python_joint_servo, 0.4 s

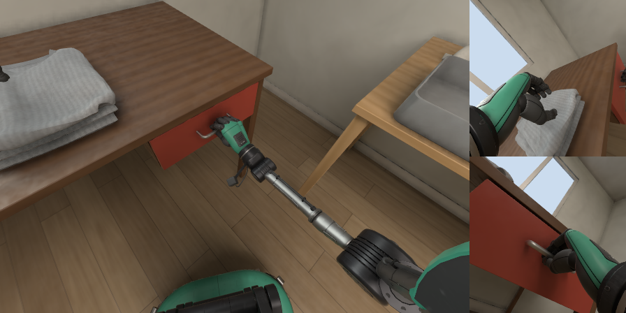R joints 26 17 -31 71 4 30 17, 634 -62 694, 78 47 -41, 35 21 91, 0, tips 14 43 123, 20 51 125, 3 45 123, -12 46 120, -27 53 109. L joints 9 45 30 139 63 -67 4, 491 282 984, 50 -18 -85, -80 29 -53, 35, tips 15 -22 125, 21 -72 125, 4 -72 125, -12 -73 121, -28 -74 109. Torso joints 157. Base. Head -12 42. Camera 183 -18 1184, 54 -15 -83, -20 -98 5
right.servo_j([0.452, 0.305, -0.533, 1.246, 0.074, 0.523, 0.299])
right.gripper.move(0.000)
right.move_thumb(0.014, 0.043, 0.123)
right.move_index(0.020, 0.051, 0.125)
right.move_middle(0.003, 0.045, 0.123)
right.move_ring(-0.012, 0.046, 0.120)
right.move_little(-0.027, 0.053, 0.109)
left.servo_j([0.163, 0.793, 0.519, 2.419, 1.102, -1.163, 0.072])
left.gripper.move(0.035)
left.move_thumb(0.015, -0.022, 0.125)
left.move_index(0.021, -0.072, 0.125)
left.move_middle(0.004, -0.072, 0.125)
left.move_ring(-0.012, -0.073, 0.121)
left.move_little(-0.028, -0.074, 0.109)
torso.move(0.157)
base.move(0.000, 0.000, 0.000)
head.move(-0.208, 0.734)

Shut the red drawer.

right.servo_j([0.450, 0.306, -0.532, 1.252, 0.074, 0.519, 0.299])
right.move_thumb(0.020, 0.073, 0.107)
right.move_index(0.020, 0.034, 0.116)
right.move_middle(0.005, 0.041, 0.121)
right.move_ring(-0.012, 0.047, 0.120)
right.move_little(-0.027, 0.052, 0.109)
left.servo_j([0.160, 0.790, 0.522, 2.421, 1.103, -1.163, 0.071])
left.gripper.move(0.036)
left.move_thumb(0.015, -0.021, 0.125)
left.move_index(0.021, -0.073, 0.126)
left.move_middle(0.004, -0.072, 0.126)
